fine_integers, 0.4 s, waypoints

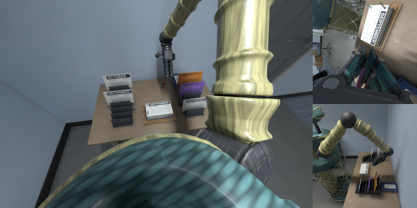R 593 -414 993, -64 25 -73, 68 -26 -69, 13. Base. Head -30 54. Camera 114 -37 1476, 51 -29 -81, -50 -87 0
59293,-41410,99286,-20272,-13879,5485,1300,0,0,0,-5252,9420

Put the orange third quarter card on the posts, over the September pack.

58904,-52511,101921,-23498,-16277,2684,1300,8,4,0,-5242,9415
